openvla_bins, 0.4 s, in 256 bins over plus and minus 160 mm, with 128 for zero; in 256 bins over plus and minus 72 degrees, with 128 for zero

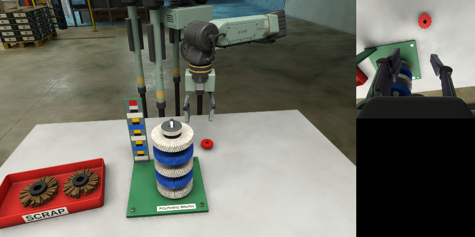R 68 -11 708, 3 84 54, 99 3 -10, 62. Base. Camera 563, -3 -84 -54

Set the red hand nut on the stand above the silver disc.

153 158 192 127 105 114 132 128 128 128
